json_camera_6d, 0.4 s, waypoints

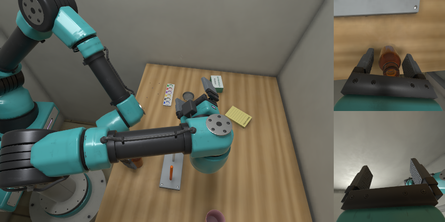R 78 -50 577, -10 -77 63, -66 53 53, 94. L -117 174 757, 30 67 68, -37 74 -56, 71. Camera 780, 1 -60 -80
{"right": {"position": [0.078, -0.050, 0.577], "rotation": [0.742, 0.367, 0.561, -0.663, 0.525, 0.533], "gripper": 0.094}, "left": {"position": [-0.117, 0.174, 0.757], "rotation": [0.878, 0.089, -0.471, -0.374, 0.741, -0.557], "gripper": 0.071}}

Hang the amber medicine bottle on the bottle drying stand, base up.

{"right": {"position": [0.078, -0.050, 0.578], "rotation": [0.741, 0.366, 0.563, -0.664, 0.526, 0.532], "gripper": 0.094}, "left": {"position": [-0.117, 0.174, 0.757], "rotation": [0.878, 0.088, -0.471, -0.374, 0.741, -0.557], "gripper": 0.017}}
